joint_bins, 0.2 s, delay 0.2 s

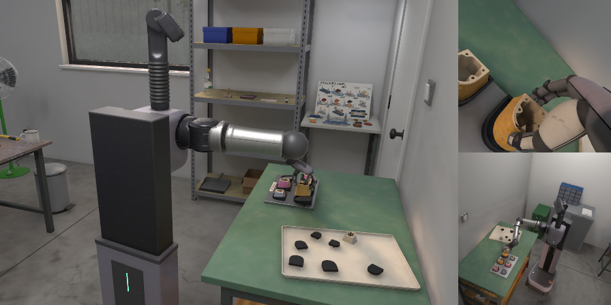R joints 91 83 72 112 48 85 -61, 432 -412 904, 9 2 -100, 15 -99 -1, 45, tips 13 9 104, 20 67 106, 6 68 105, -8 36 47. Torso joints 797. Base. Camera -926 -713 1505, 86 40 -33, 43 -90 2

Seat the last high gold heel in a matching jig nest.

126 126 125 125 126 124 131 96 128 128 128 128 128 128 128 128 128 128 128 128 128 128 128 128
